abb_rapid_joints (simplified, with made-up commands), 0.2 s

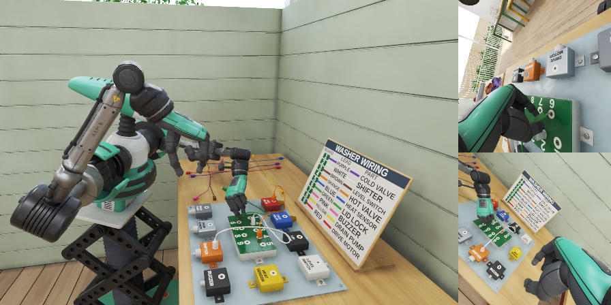R joints 110 73 -46 90 102 -108 -7, 428 -390 379, -1 0 -100, 85 53 -1, 16, tips 15 25 124, 15 68 126, 7 43 74, -10 40 66, -21 39 60. L joints 79 26 -66 95 88 -68 -62, 508 -59 76, 39 -13 -91, 43 90 5, 3, tips 16 -34 125, 16 -58 126, 7 -45 64, -10 -43 56, -22 -41 51. Torso joints 206. Base. Camera 593 -904 594, -14 94 -32, 99 15 0
T_ROB_R: MoveAbsJ [109.9,73.2,-45.8,89.5,101.9,-107.9,-7.4], v10, fine, tool0;
T_ROB_R: g_MoveTo 15.7;
T_ROB_R: Set_thumb [14.9,24.9,124.2];
T_ROB_R: Set_index [15.1,68.1,125.6];
T_ROB_R: Set_middle [6.6,43.1,73.9];
T_ROB_R: Set_ring [-9.7,39.9,65.8];
T_ROB_R: Set_little [-21.5,39.1,59.6];
T_ROB_L: MoveAbsJ [79.2,26.1,-65.9,95.4,88.0,-68.0,-62.5], v10, fine, tool0;
T_ROB_L: g_MoveTo 2.8;
T_ROB_L: Set_thumb [16.3,-33.7,124.8];
T_ROB_L: Set_index [15.7,-58.5,125.6];
T_ROB_L: Set_middle [6.9,-44.6,63.7];
T_ROB_L: Set_ring [-10.3,-42.8,56.2];
T_ROB_L: Set_little [-21.9,-41.5,51.3];
Set_torso [205.9];
Set_base [0.0,0.0,0.0];

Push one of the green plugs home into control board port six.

T_ROB_R: g_MoveTo 15.9;
T_ROB_R: Set_thumb [15.0,25.0,124.2];
T_ROB_R: Set_index [15.0,67.8,125.6];
T_ROB_R: Set_middle [6.5,43.3,73.4];
T_ROB_R: Set_ring [-9.7,39.9,65.9];
T_ROB_R: Set_little [-20.7,39.0,59.2];
T_ROB_L: MoveAbsJ [79.0,25.7,-66.2,95.0,87.6,-67.6,-62.7], v20, fine, tool0;
T_ROB_L: g_MoveTo 0.2;
T_ROB_L: Set_thumb [17.2,-41.8,122.7];
T_ROB_L: Set_index [16.9,-50.7,123.2];
T_ROB_L: Set_middle [6.9,-44.6,63.9];
T_ROB_L: Set_ring [-10.7,-42.3,55.8];
T_ROB_L: Set_little [-21.4,-41.1,51.7];
